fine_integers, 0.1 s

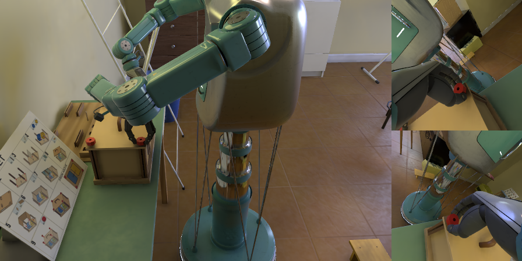R 344 -168 930, 0 -1 -100, -69 73 0, 23, tips 14 27 124, 24 66 125, 7 65 124. L 344 101 928, 0 0 -100, 100 7 0, 24, tips 16 -28 124, 24 -67 125, 6 -67 125. Base. Camera 185 1014 1597, -3 -82 -57, -100 4 -1
34383,-16808,92983,11571,-29156,61,2307,1424,2717,12393,2376,6581,12512,660,6466,12437,34382,10074,92823,-21443,-22947,93,2370,1635,-2837,12421,2388,-6708,12489,622,-6707,12547,0,0,0

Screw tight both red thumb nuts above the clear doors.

34296,-16835,93000,4416,-31150,32,836,1669,3872,12126,2272,5943,12363,619,6055,12326,34358,10100,92807,-26284,-17247,39,868,1469,-4038,12119,2325,-6198,12345,617,-6041,12330,-11,4,0
